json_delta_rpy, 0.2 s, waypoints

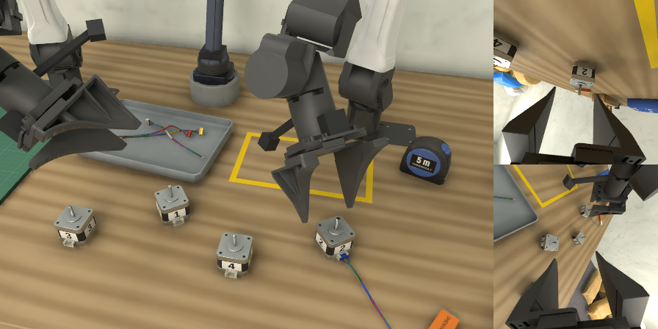R 352 -17 151, 8 80 -59, 29 55 78, 68. L 343 255 63, 58 42 -70, -60 80 -2, 68. Camera 797 250 509, -75 -17 -64, -22 97 0

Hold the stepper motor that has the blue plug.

{"right": {"position": {"x": 0.5, "y": -0.4, "z": -0.5}, "rotation": {"roll": -0.3, "pitch": -0.4, "yaw": 0.0}}, "left": {"position": {"x": 3.7, "y": 14.0, "z": -34.4}, "rotation": {"roll": 0.5, "pitch": 1.5, "yaw": -1.0}}}
